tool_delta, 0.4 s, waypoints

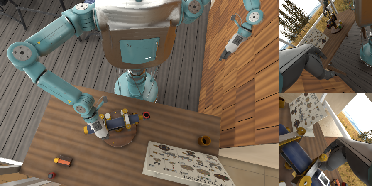R -155 890 117, -1 100 1, 43 1 -90, 23, tips 15 20 125, 16 73 126, 7 43 74. L 481 816 525, 0 100 0, 56 0 83, 33, tips 15 -14 124, 15 -80 125, 6 -44 74. Base. Camera 1122, 2 94 34, 100 -2 0

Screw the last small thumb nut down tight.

R499502500499500446500t499500500i500500500m499500499 L500500500500500500501t500500500i500500500m500500500
